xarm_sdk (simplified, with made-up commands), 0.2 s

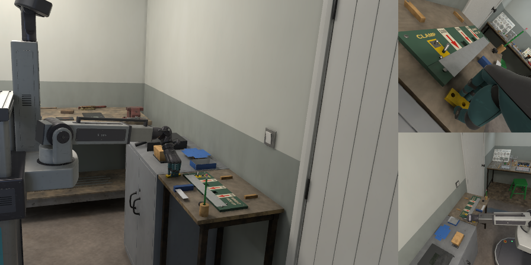R 653 76 17, 0 0 -100, 20 -98 0, 19, tips 16 29 122, 21 64 123, 4 64 123, -12 62 119, -28 59 108. Base. Camera -11 -1730 739, 39 89 -24, 92 -38 7
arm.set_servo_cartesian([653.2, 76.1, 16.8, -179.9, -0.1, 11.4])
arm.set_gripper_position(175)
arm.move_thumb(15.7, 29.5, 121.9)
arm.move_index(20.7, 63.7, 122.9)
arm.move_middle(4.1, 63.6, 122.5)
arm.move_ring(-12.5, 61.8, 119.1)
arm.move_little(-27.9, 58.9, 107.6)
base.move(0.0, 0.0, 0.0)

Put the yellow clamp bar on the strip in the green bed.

arm.set_servo_cartesian([655.7, 75.0, 39.0, -179.9, -0.2, 11.4])
arm.set_gripper_position(38)
arm.move_thumb(16.5, 44.8, 116.6)
arm.move_index(20.4, 53.3, 120.5)
arm.move_middle(4.5, 59.7, 121.2)
arm.move_ring(-12.2, 60.1, 118.8)
arm.move_little(-27.9, 58.8, 107.6)
